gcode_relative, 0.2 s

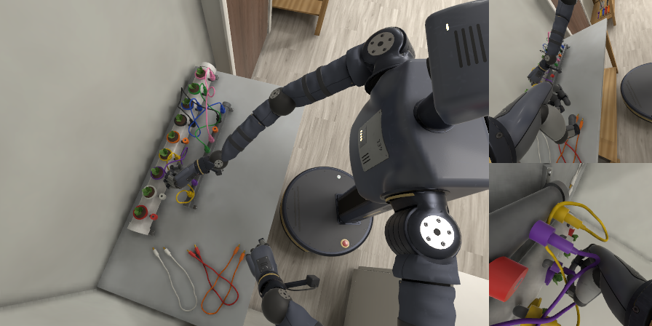R 763 -16 126, 94 -30 -17, 31 95 1, 0, tips 17 36 105, 19 58 108, 7 45 62, -10 43 56, -22 41 51. L 377 279 221, 0 0 -100, -35 94 0, 10, tips 18 -29 107, 18 -65 108, 6 -43 74, -10 -41 66, -21 -39 60. Base. Camera 396 277 1106, 6 -33 -94, -100 -3 -5

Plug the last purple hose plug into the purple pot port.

T1 G91 G1 X4.1 Y1.0 Z-0.1 A-0.2 B-0.1 C3.7 S0.0
T2 G91 G1 X0.0 Y0.0 Z0.0 A0.0 B0.0 C0.0 S10.3
